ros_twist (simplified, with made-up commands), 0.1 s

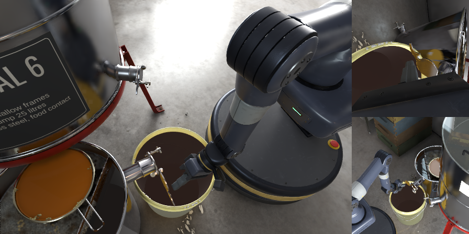R 536 94 363, 73 7 -68, 67 7 74, 0. Camera 639 263 1037, -25 -51 -82, -92 39 4

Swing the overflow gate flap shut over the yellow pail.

twist: {linear: {x: 0.052, y: 0.016, z: -0.047}, angular: {x: 0.00, y: 0.00, z: 0.00}}
gripper: {position: 0.000}
